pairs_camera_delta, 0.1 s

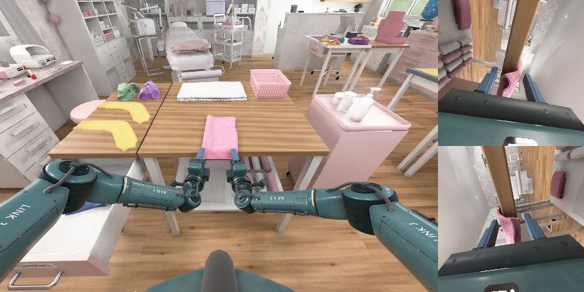R 59 47 713, -14 -62 78, 3 78 62, 55. L -67 44 707, 13 -60 79, -2 -80 -60, 55. Base. Head 0 40. Camera 1281, 0 -77 -64

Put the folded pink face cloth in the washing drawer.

R: position x=+0 y=-1 z=+1 rotation rx=-0.1 ry=+0.0 rz=+0.0 | L: position x=+0 y=-2 z=+1 rotation rx=-0.2 ry=+0.0 rz=+0.0 | base forward=+0 left=+0 turn_left=+0.0
